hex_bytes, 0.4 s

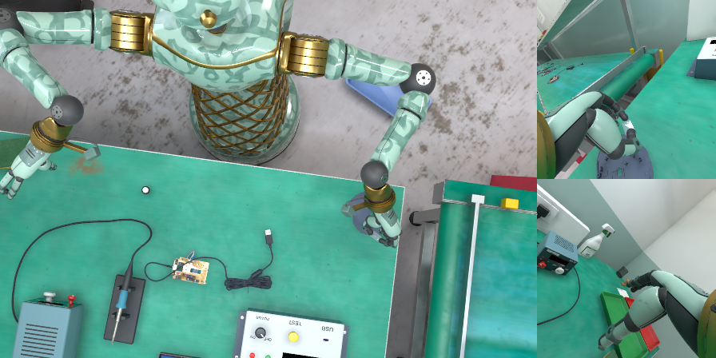R -485 1104 115, -31 91 -26, -70 -40 -59, 81, tips 13 -10 103, 18 89 104, 3 90 105. L 230 1278 0, -25 90 -34, -80 0 60, 10, tips 14 -23 90, 15 -54 92, 5 -37 57. Camera 2066, -1 99 10, 100 1 0

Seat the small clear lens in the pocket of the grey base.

80280980A8007FF80100080080080080080080080080080061698A7CF7968158F3FFF8067F27F980080F7F98008007F0
